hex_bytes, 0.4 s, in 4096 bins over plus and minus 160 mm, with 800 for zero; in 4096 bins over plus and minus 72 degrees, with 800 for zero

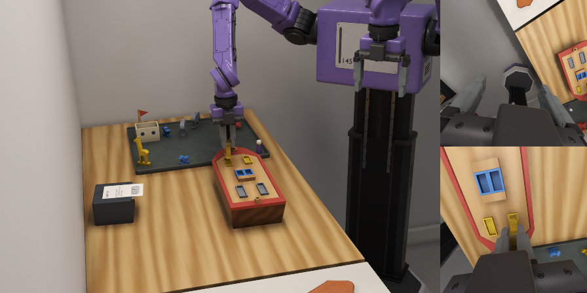R -10 766 1750, 0 100 0, -98 0 -18, 15. L 355 493 1411, 0 100 0, -87 0 49, 94. Base. Camera 1739, -2 41 91, 100 4 0

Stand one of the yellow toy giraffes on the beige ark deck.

7FE7FE8A88008017FBFFB800800800800800800000800800800
